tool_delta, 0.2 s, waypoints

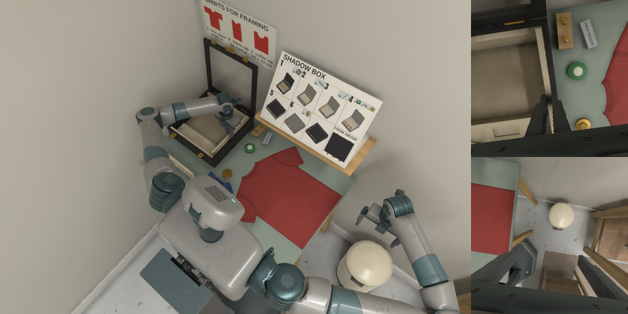R 411 1286 381, 0 100 0, 78 0 -63, 128. L -156 1458 968, 0 100 -1, 76 0 -65, 11. Base. Camera 1565, -8 87 49, 100 9 0

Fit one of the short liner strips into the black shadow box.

R500500500500500500500 L500500504500502500489 B500500500
